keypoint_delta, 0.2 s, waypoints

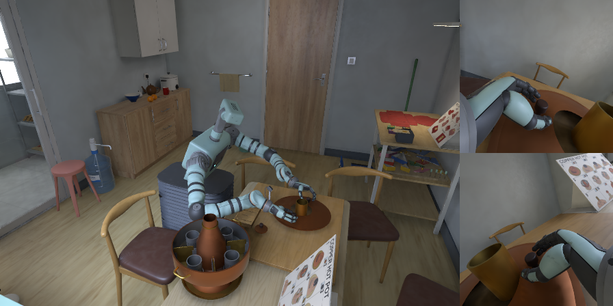R 296 854 1126, 89 39 21, 23 0 -97, 40, tips 13 13 104, 18 65 105, 4 65 105. L 404 854 1265, 3 41 -91, -100 0 -4, 40, tips 13 -13 104, 18 -65 105, 4 -66 105. Base. Camera 1658, -1 42 91, 100 1 0

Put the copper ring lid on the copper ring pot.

R501500499502500491498500510t500505500i500495500m500495500 L500502500512497500493498500t500496500i500505500m500505500 B500500500
